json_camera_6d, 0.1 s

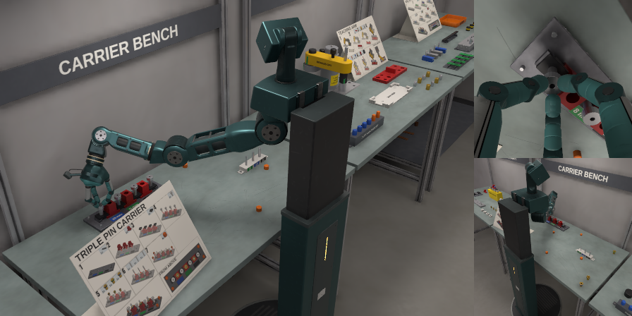R -494 157 1848, 0 86 52, 42 -47 78, 14, tips 0 -15 152, 13 7 152, -14 8 152. Base. Camera 1174, -1 -85 -52
{"arm": {"position": [-0.494, 0.157, 1.848], "rotation": [-0.909, -0.213, 0.359, 0.418, -0.471, 0.777], "gripper": 0.014, "thumb": [0.000, -0.015, 0.152], "index": [0.013, 0.007, 0.152], "middle": [-0.014, 0.008, 0.152]}, "base": [0.000, 0.000, 0.000]}

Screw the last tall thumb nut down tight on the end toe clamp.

{"arm": {"position": [-0.494, 0.164, 1.853], "rotation": [-0.711, -0.359, 0.605, 0.703, -0.377, 0.603], "gripper": 0.014, "thumb": [0.000, -0.016, 0.153], "index": [0.014, 0.007, 0.153], "middle": [-0.013, 0.008, 0.152]}, "base": [0.000, 0.000, 0.000]}
